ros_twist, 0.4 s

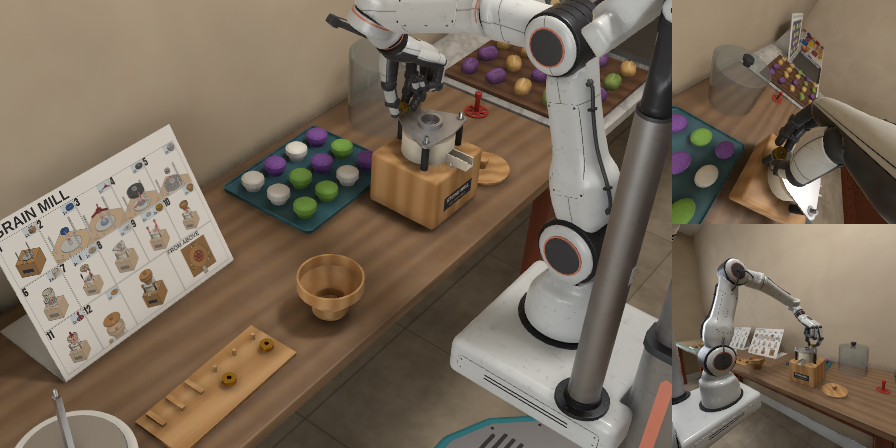R 576 -173 215, -2 2 -100, 1 -100 -2, 26, tips 21 43 177, 33 90 178, 9 90 178, -14 57 94, -30 56 85. Base. Camera -419 1211 1275, 50 -59 -63, -76 -65 1

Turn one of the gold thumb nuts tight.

twist: {linear: {x: -0.004, y: -0.002, z: 0.001}, angular: {x: 0.00, y: -0.04, z: 1.29}}
gripper: {position: 0.014}
thumb: {thumb_x: 0.002, thumb_y: 0.012, thumb_z: 0.001}
index: {index_x: 0.000, index_y: -0.018, index_z: 0.000}
middle: {middle_x: 0.000, middle_y: -0.015, middle_z: -0.001}
ring: {ring_x: 0.000, ring_y: 0.000, ring_z: 0.000}
little: {little_x: 0.000, little_y: 0.000, little_z: 0.000}
cmd_vel: {linear: {x: 0.000, y: 0.000}, angular: {z: 0.000}}
